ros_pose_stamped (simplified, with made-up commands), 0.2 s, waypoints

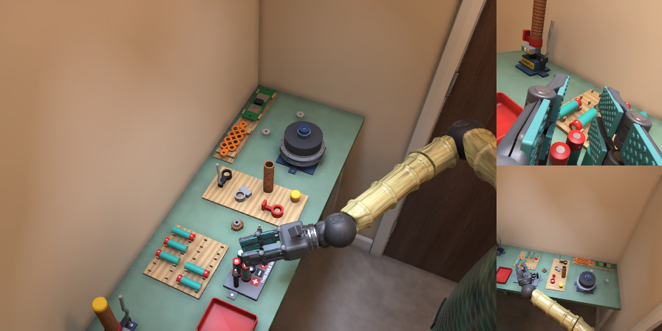R 632 -6 137, 71 68 -19, 68 -73 -6, 31. Base. Camera 274 501 1195, 37 -53 -76, -82 -57 0
pose: {position: {x: 0.6316, y: -0.0063, z: 0.1370}, orientation: {x: -0.724, y: -0.263, z: -0.585, w: 0.254}}
gripper: {position: 0.0311}
base: {forward: 0.0000, left: 0.0000, turn_left: 0.000}

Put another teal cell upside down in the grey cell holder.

pose: {position: {x: 0.6491, y: 0.0017, z: 0.1418}, orientation: {x: -0.784, y: -0.246, z: -0.522, w: 0.230}}
gripper: {position: 0.0308}
base: {forward: -0.0002, left: 0.0000, turn_left: 0.000}
